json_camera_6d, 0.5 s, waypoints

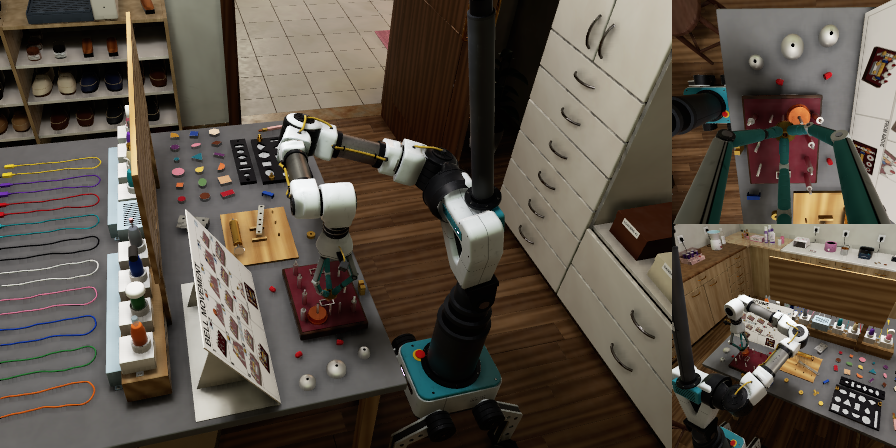R -13 165 1476, -6 74 67, -96 -22 16, 7, tips 0 -8 198, 10 6 199, -8 5 198. Base. Camera 1228, 6 -74 -67
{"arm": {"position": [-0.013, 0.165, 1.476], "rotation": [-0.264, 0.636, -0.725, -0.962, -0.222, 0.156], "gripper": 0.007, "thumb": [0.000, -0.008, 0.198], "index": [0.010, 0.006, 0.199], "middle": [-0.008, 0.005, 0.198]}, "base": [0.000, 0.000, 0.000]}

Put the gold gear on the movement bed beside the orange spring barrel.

{"arm": {"position": [-0.011, 0.175, 1.476], "rotation": [-0.252, 0.634, -0.731, -0.966, -0.213, 0.148], "gripper": 0.000, "thumb": [0.000, 0.002, 0.194], "index": [-0.006, -0.004, 0.192], "middle": [0.007, -0.002, 0.192]}, "base": [0.000, 0.000, 0.000]}
